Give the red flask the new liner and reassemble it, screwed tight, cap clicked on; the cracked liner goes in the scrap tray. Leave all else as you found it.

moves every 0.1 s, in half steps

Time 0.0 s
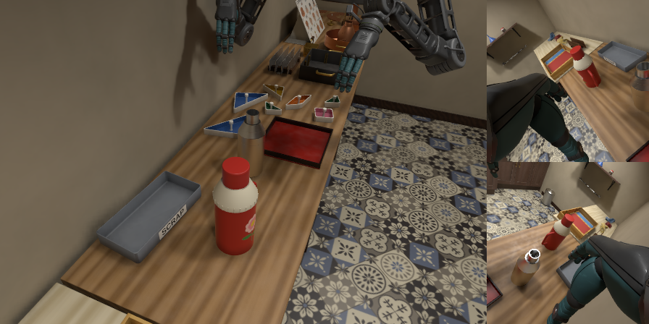C538 R491593523500600500495500400096t515488623i521606624m504606625r487607622e499610607 L578603480496600500553503585096t515512623i521394624m504394625r487393622e669601521

hold
B502500500
B509500500
B518500500
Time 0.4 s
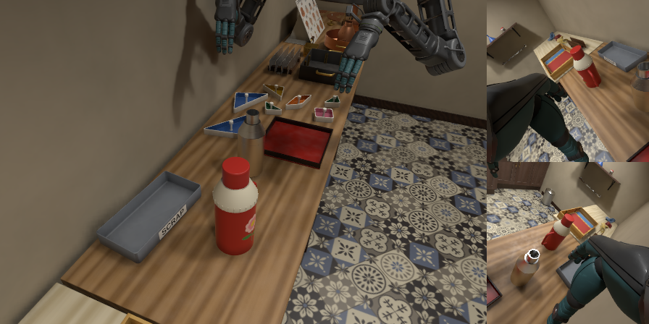C538 R491593521500600501495501400096t515488623i521606624m504606625r487607622e498610606 L577604479496600500553502585096t515512623i521394624m504394625r487393622e669601520

B528500500
B536500500
B544500500
B551500500
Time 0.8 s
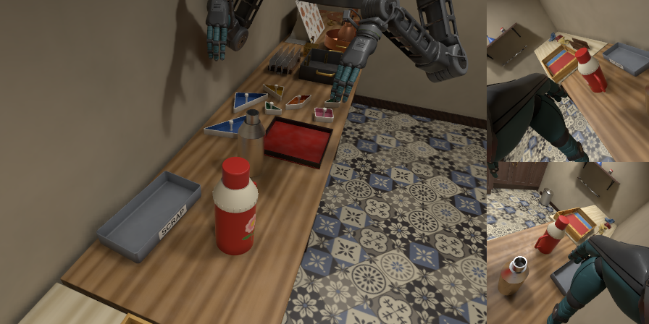C538 R484593506500600500495500400096t515488623i521606624m504606625r487607622e493610593 L571604464496600500553503585096t515512623i521394624m504394625r487393622e663601507

B558500500
B563500500
B567500500
B570500500
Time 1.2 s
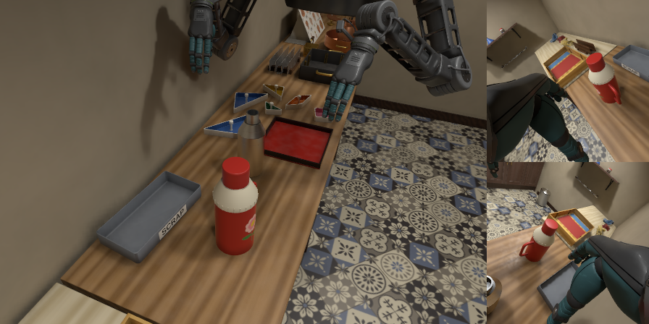C538 R474593481500600500495500400096t515488623i521606624m504606625r487607622e483610569 L561604439496600500553503585096t515512623i521394624m504394625r487393622e654601483

B572500500
B572500500
B571500500
B570500500
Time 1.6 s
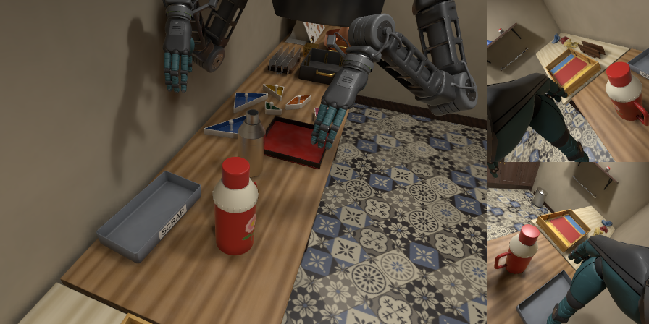C538 R463593453500600500495500400096t515488623i521606624m504606625r487607622e472610541 L550604411496600500553503585096t515512623i521394624m504394625r487393622e642601455

B567500500
B563500500
B557500501
B551500501
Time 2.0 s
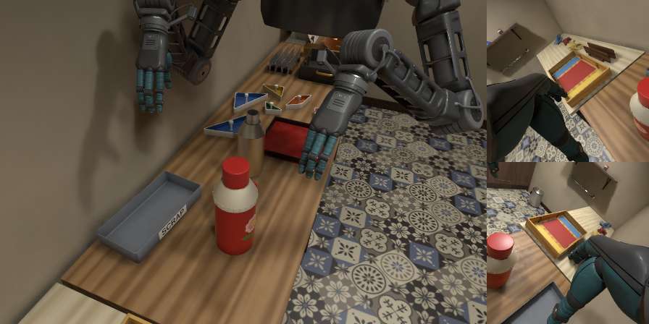C538 R453593429500600500495500400096t515488623i521606624m504606625r487607622e462610516 L540603387496600500553503585096t515512623i521394624m504394625r487393622e632601430

B544500500
B537500500
B528500500
B519500500
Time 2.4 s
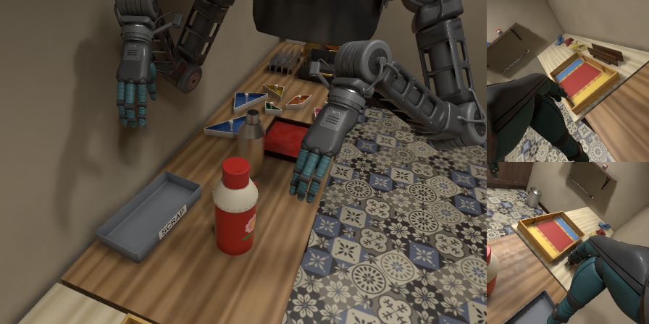C538 R448593416500600500495500400096t515488623i521606624m504606625r487607622e455610501 L535603374496600500553503585096t515512623i521394624m504394625r487393622e626601415

B509500500
hold
hold
B500500500
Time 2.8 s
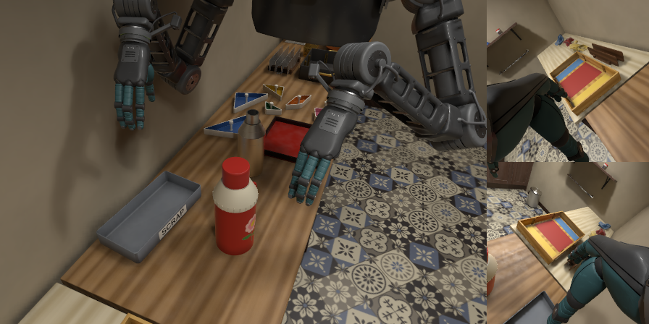C538 R447593415500600500495500400096t515488623i521606624m504606625r487607622e455610499 L534604372496600500553502585096t515512623i521394624m504394625r487393622e625601413

R501500498 B501500499
R505500495500498500500 B501500497
R508500492 B501500494
R509500487500496500500 B500500492
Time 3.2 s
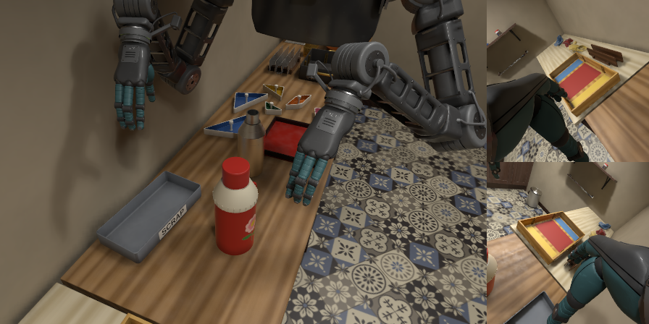C538 R447593414500600501495501400096t515488623i521606624m504606625r487607622e455610499 L533604372496600500554503584096t515512623i521394624m504394625r487393622e624601412

R510500485500496500500 B500500491
R512500484500496500500 B500500489
R516500481500494500500 B500500487
R516498477500494500500 B500500484
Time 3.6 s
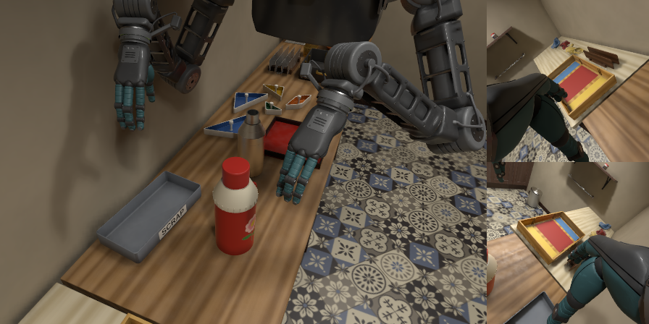C538 R447593414500600501496501400096t515488623i521606624m504606625r487607622e454610499 L529603373496600500556503582096t515512623i521394624m504394625r487393622e622601410

R520498476500494500500 B500500483
R522500473500492500500 B500500482
R523500471498492501500 B500500480
R525500470498492501500 B500500479
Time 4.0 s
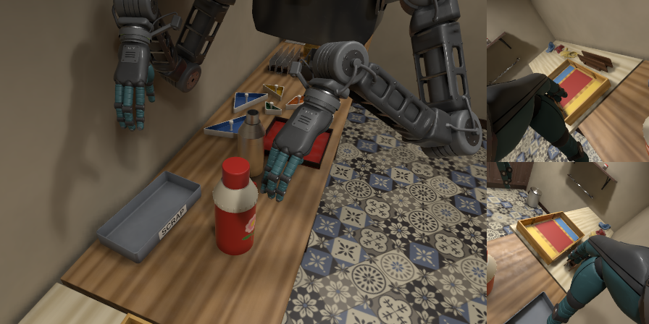C538 R447593414500600500495500400096t515488623i521606624m504606625r487607622e455609499 L522603374496600500561503579096t515512623i521394624m504394625r487393622e617601406

R527498470500490500500 B500500478
R526498468500490500500 B500500477
R526500466500490500500 B500500476
R528500465499490498500 B500500476
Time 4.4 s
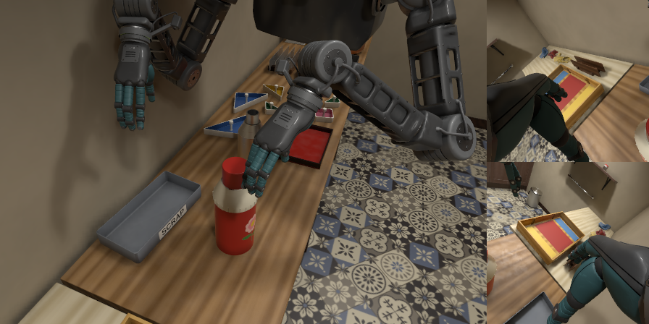C538 R447593414500600501495501400096t515488623i521606624m504606625r487607622e455608500 L514603377496600500566502575096t515512623i521394624m504394625r487393622e611601402

R530500465499490498500 B500500475
R530500465500490500500 B500500475
R530500465500490500500 B500500475
R528498465498490501500 B500500475
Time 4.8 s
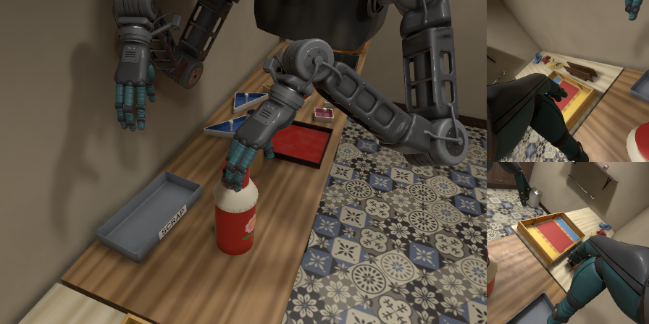C538 R447593414500600501495501400096t515488623i521606624m504606625r487607622e456607501 L506603380496600501572502570096t515512623i521394624m504394625r487393622e605601398

R526498466498490501500 B500500476
R526500468500490500500e510496470 B500500477
R528500467500490500500 B500500477
R527500470500492500500 B500500478
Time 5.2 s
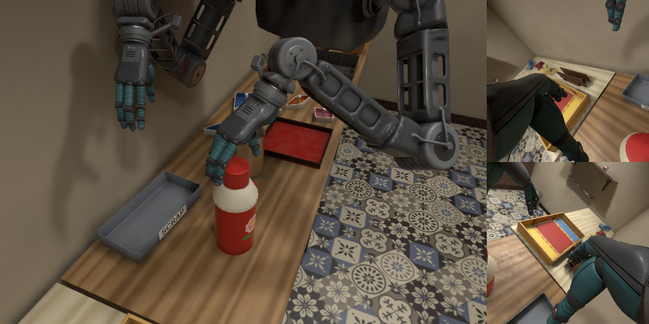C538 R447593414500600500496500400096t515488623i521606624m504606625r487607622e459606502 L498603383496600501576502565096t515512623i521394624m504394625r487393622e598601394

R524500473500492500500 B500500479
R522498473500492500500 B500500481
R522498473500492500500 B500500482
R518500476500494500500 B500500483
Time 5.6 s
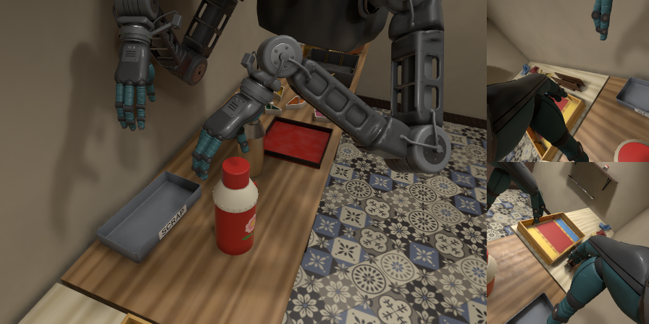C538 R447593414500600501496501400096t515488623i521606624m504606625r487607622e460604502 L492603386496600501580503560096t515512623i521394624m504394625r487393622e592601392

R515500479500494500500 B500500485
R514500482500494500500 B500500487
R514500484 B500500489
R511500489498496501500 B500500491
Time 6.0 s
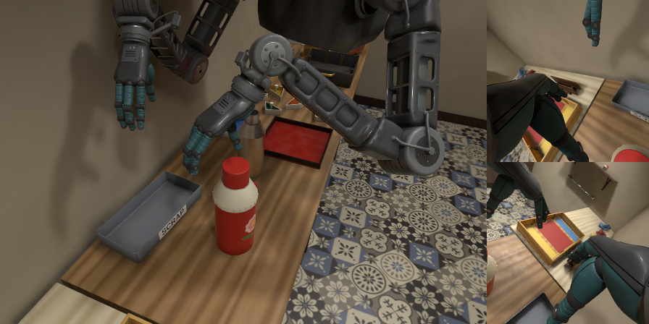C538 R447593414500600501495501400096t515488623i521606624m504606625r487607622e460604503 L488603388496600501582503557096t515512623i521394624m504394625r487393622e588601390

R508500492 B500500493
R505500495500498500500 B500500495
R503500495
hold
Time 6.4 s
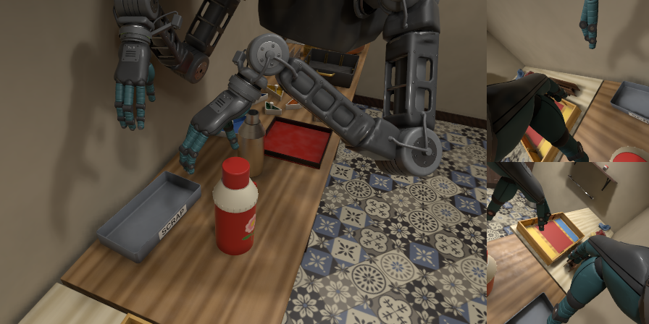C538 R447593414500600501495501400096t515488623i521606624m504606625r487607622e461603503 L487603389496600501583503556096t515512623i521394624m504394625r487393622e587601390

hold
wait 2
R500494500e500494500 L500494500e500494500
R500482500e500482500 L500482500e500482500
R500466500e500466500 L500466500e500466500
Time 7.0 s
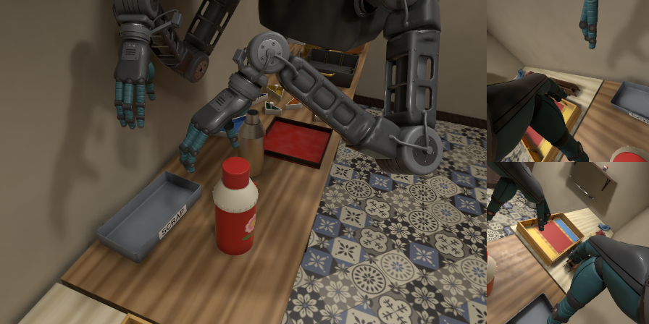C538 R447591414500600501495501400096t515488623i521606624m504606625r487607622e461602503 L487602389496600501582502556096t515512623i521394624m504394625r487393622e587599390

R500454500e499456498 L500454500e498456499
R500444500e496450495 L500444500e493454498
R500450500e497454497 L500448500e496456499
R500456500e499456498 L500456500e498456501
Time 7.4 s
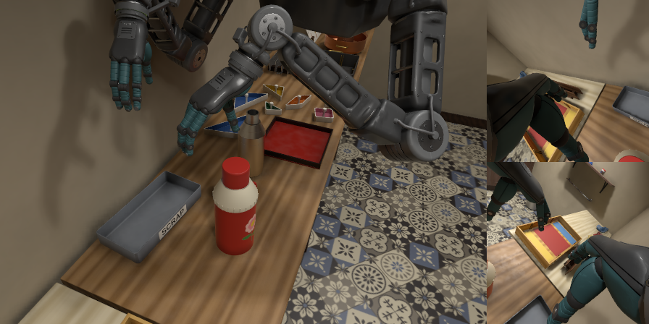C538 R447580414500600500495500400096t515488623i521606624m504606625r487607622e460592502 L487591389496600501582503556096t515512623i521394624m504394625r487393622e586590389

R500462500e502458501 L500460500e502458499
R500456500e500456500 L500456500e500456500
R500456500e500456500 L500458500e500456500
R500456500e500456500 L500458500e500456500
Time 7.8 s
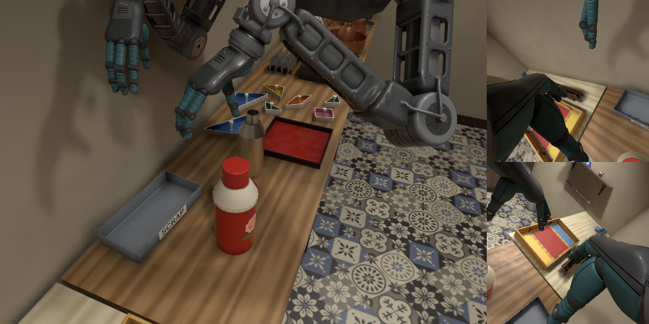C538 R447571414500600500495500400096t515488623i521606624m504606625r487607622e460583502 L487582389496600501582503556096t515512623i521394624m504394625r487393622e586581389

R500458500e500458500 L500458500e500456500
R500458500e500458500 L500458500e500456500
R500462500e501458502 L500460500e502458499
R500470500e504462505 L500468500e505460503
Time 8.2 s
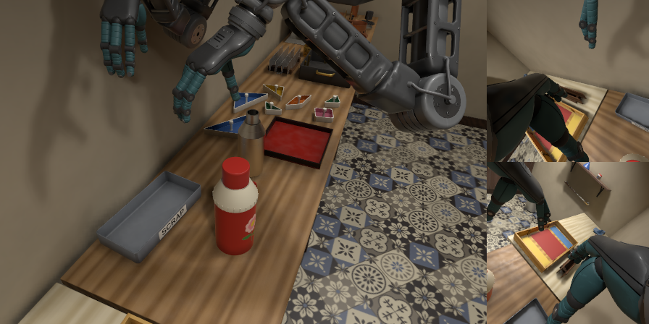C538 R447563414500600500495500400096t515488623i521606624m504606625r487607622e460574502 L487573389496600501583503556096t515512623i521394624m504394625r487393622e586572389

R500482500e504474505 L500482500e505472505
hold
hold
hold
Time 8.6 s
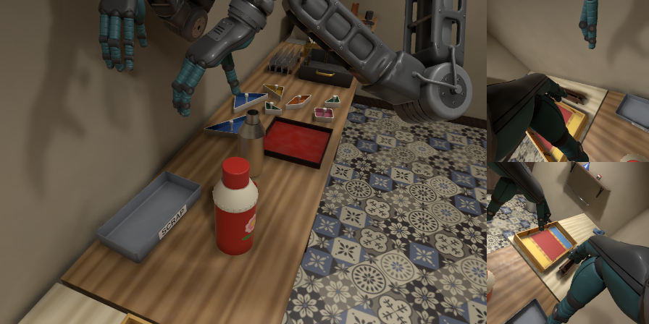C538 R447561414500600501495501400096t515488623i521606624m504606625r487607622e461571503 L487571389496600502583502556096t515512623i521394624m504394625r487393622e587568390

hold
hold
Rt500499500i500502500
Rt500493497i500508496m500504498r500502499
Rt500485492i500517490m500513493r500509495
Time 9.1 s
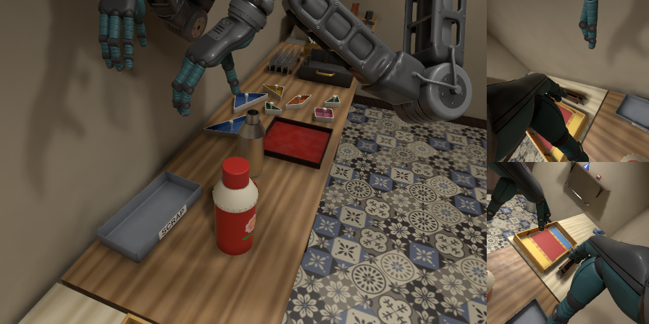C538 R447560414500600501495501400096t515486622i521607624m504607625r487607621e461571503 L487571389496600501582503556096t515512623i521394624m504394625r487393622e587568390

Rt501480487i500520486m500518488r500515491
Rt500483486i500518485m500518486r500516489
Ri500509490m500512489r500515488
Ri500505495r500510491
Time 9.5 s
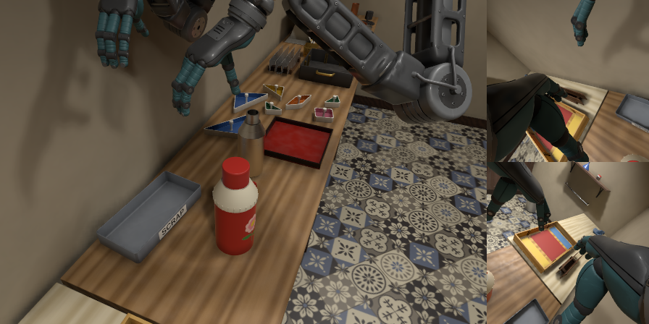C538 R447560414500600501495500400096t515465608i521628609m504628610r487625609e461571503 L487571389496600501583503556096t515512623i521394624m504394625r487393622e587568390

Rt500499498i500502498
Rm500501500
hold
Li501500500r500508501
Li502500500m501500500r500538496
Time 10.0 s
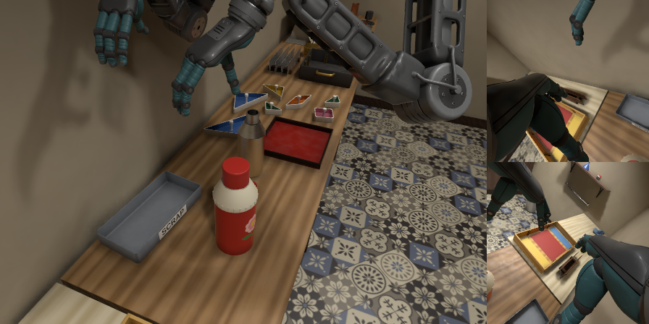C538 R447560414500600501495500400096t515464606i521629607m504630608r487631604e461571503 L487571389496600501583503556096t515512623i521394624m504394625r487395622e587568390

Lm502500500r502563471
Li502500500r502553450
Lr503526454
Lr501504474
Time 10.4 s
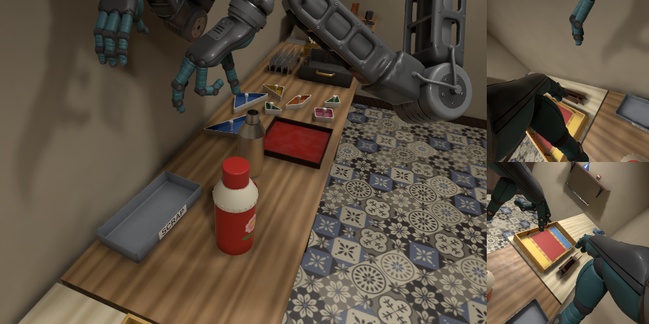C538 R447560414500600501495501400096t515464606i521630607m504630608r487631604e461571503 L487571389496600501582503556096t515512623i524395624m506394625r490460576e587568390

hold
Lr500500496
R505512496499496496500t500505506i500495505m500495505r500495505e494500510 L498512501502492501500t500496501i500505501m500502500
R515534487497490488500e486500523 L499532502508478506500t500484504i499511503m500508501r500500497
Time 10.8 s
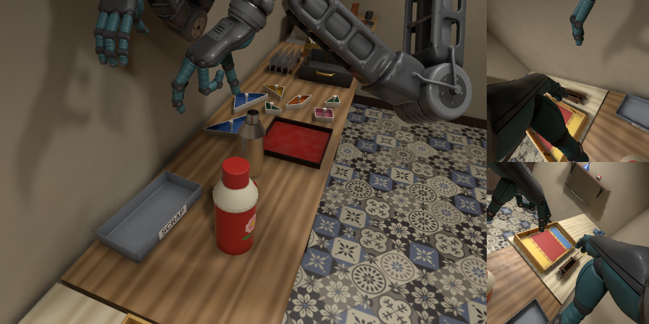C538 R448561413501600500496500400096t515465607i521629608m504629609r487630605e460571504 L487572389496600502581502558096t515511623i524396625m506394625r490460567e587569390

R530562479494484477500m500494504r500495504e485504537 L500560506511462511500t500495501i500504501m500503500r500500499
R542586472491480467500t500503502i500495504m500495504r500495504e497512540 L501582510515446517500t500502500i500498500
R550602472486480458500t500503502m500496503r500496503e515520539 L507596517516438520500
R555608474483484453500t500503502e537530535 L516600520515434523500
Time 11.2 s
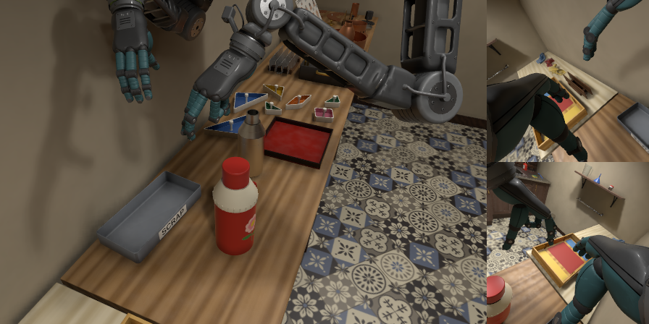C538 R456577408523597495509493401096t515470612i521622614m504622615r487623611e460573511 L487587391483598508556503583095t515508624i524398626m506397625r490460566e592576403

R559610480480492450500m500499500e540530541 L528600527513432523500
R559612481477502448500t500503502i500496502m500497501e541530543 L537598535509432525500
R551616490479512448500t500499500i500499500m501500500e547530543 L545594543506432528500
R548622499481522447500t500503501i500497501m500499500e554528543 L556586553502434531500
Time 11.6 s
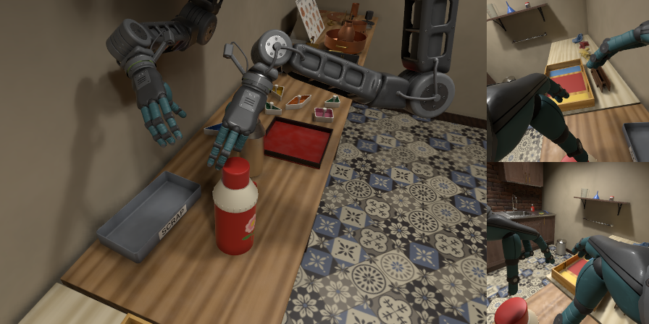C538 R469600404556581481503476403096t515473615i521619615m504620616r487622612e469579519 L493608398463593502509502600096t515509624i524398626m506397625r490460566e603583424

R541624507486530448500t500500499i500502499m500501499e550522544 L562572560500440531500
R534626518491536453500e549518542 L559556563498450530500
R526624526497540459500m500501500e551516540 L550536554496460524500
R522622535503542466500e553514535 L540522545497472518500
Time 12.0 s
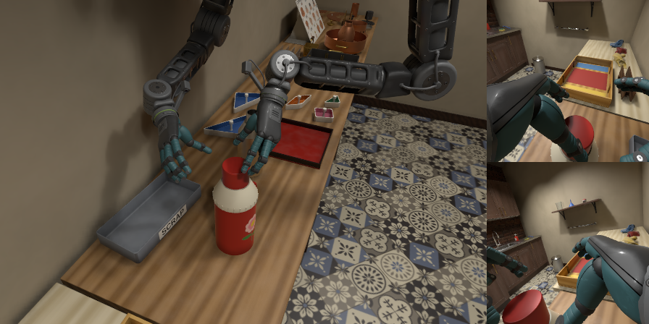C538 R476625406572556459470473409096t513474614i521621615m504621615r487622612e479583528 L505619410447583484472500596096t515509624i524398626m506397625r490460566e614581444

R518618543509542473500e564514528 L525512528497482513500
R518616549514540475500e574512521 L510506514
R521606552515536479500e571510516
R519596553516532483500
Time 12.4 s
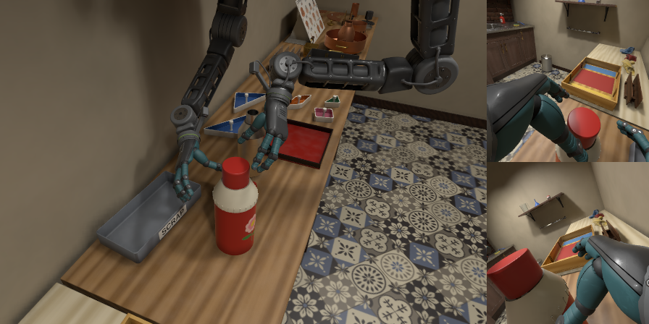C538 R480649416567547443441488420096t513474614i521621615m504621616r487622612e493586532 L508621413444580479464500593096t515509624i524398626m506397625r490460566e617580448

R517578547515524487500 L499498498
R515560537512518490500
R509536525509512495500
R503516512
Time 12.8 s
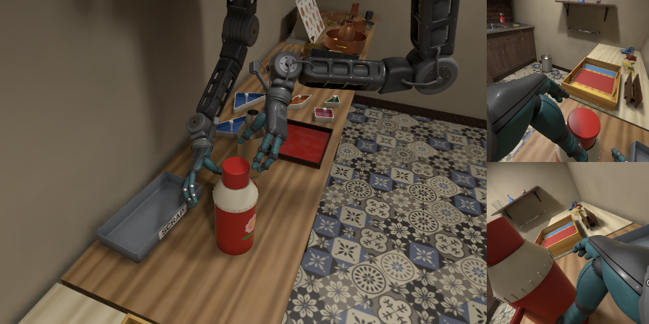C538 R483663424562548438429500429096t513474614i521621615m504621616r487622612e501586534 L508621413444580479464500593096t515509624i524398626m506397625r490460566e617580448

hold
hold
hold
hold
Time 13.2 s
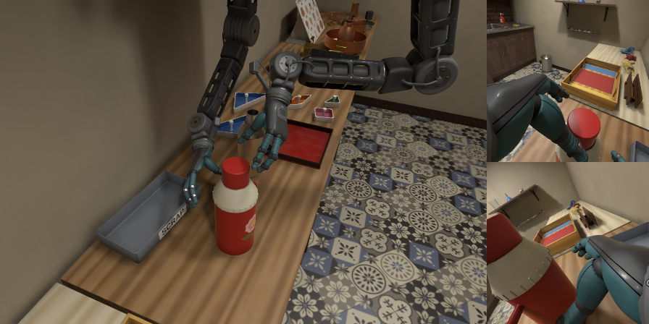C538 R483663424562548438429500429096t513474614i521621615m504621616r487622612e501586534 L508621413444580479464500593096t515509624i524398626m506397625r490460566e617580448

R507512481
R516526462
R534532451e498498432
R542532455e492496436
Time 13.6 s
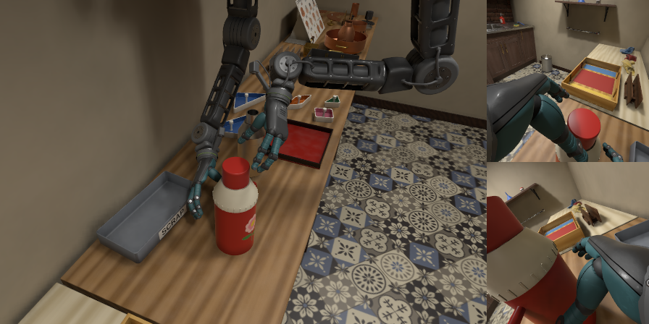C538 R487668417562548438429500429096t513474614i521621615m504621616r487622612e502586525 L508620413444580479464500593096t515509624i524398626m506397625r490460566e617580448

R538528465500500500500e492494442
R531520471e495494452
R517512485e496496472
Re497500490
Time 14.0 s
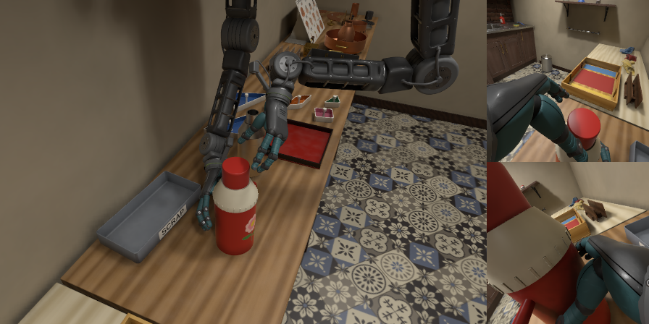C538 R492672412562548437429500430096t513474614i521621615m504621616r487622612e500585515 L508621413444580479464500593096t515509624i524398626m506397625r490460566e617580448

hold
hold
R500500500t502502502i500495503m500495503r500495504
Rt502504503
Ri500496503m500495503r500495504
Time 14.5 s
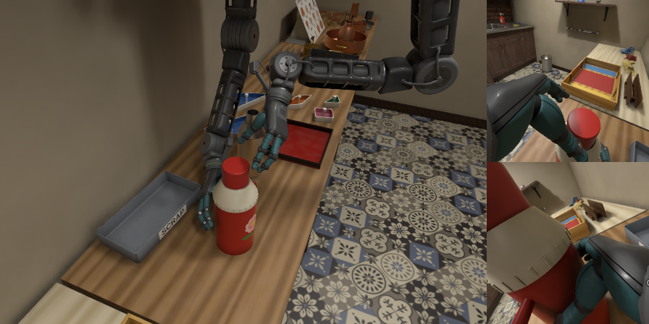C538 R492672412562548438429500430096t515475616i521617617m504618618r487619615e500585515 L508621413444580479465500593096t515509624i524398626m506397625r490460566e617580448

Rt500503502i500497502m500496503r500494504
Ri500497503m500496503r500494503
Rt500502501i500496503m500496503r500494503
Rt500503502i500495503m500496503r500494503
